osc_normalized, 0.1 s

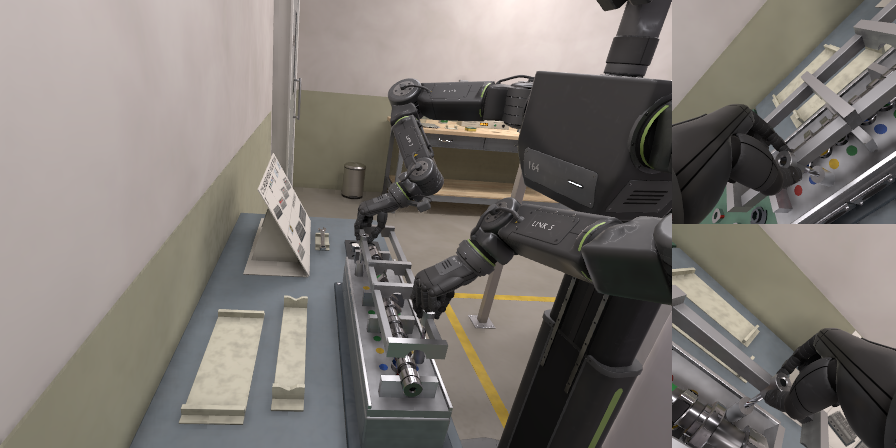R 429 -190 1061, 17 -3 -99, 98 -13 17, 7, tips 14 26 104, 14 53 105, 6 38 52, -8 36 47, -18 35 43. L 390 111 1060, -1 0 -100, -99 13 1, 7, tips 13 -26 104, 13 -53 105, 5 -37 53, -9 -36 47, -18 -35 42. Base. Camera 679 625 1454, -19 -90 -40, -98 18 8

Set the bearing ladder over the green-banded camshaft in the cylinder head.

[0.001, -0.001, -0.009, 0.000, 0.000, 0.000, 1.00, 0.000, 0.000, 0.000, 0.000, 0.000, 0.000, 0.000, 0.000, 0.000, 0.000, 0.000, 0.000, 0.000, 0.000, 0.000, 0.003, -0.002, -0.010, 0.000, 0.000, 0.000, 1.00, 0.000, 0.000, 0.000, 0.000, 0.000, 0.000, 0.000, 0.000, 0.000, 0.000, 0.000, 0.000, 0.000, 0.000, 0.000, 0.000, 0.000, 0.000]
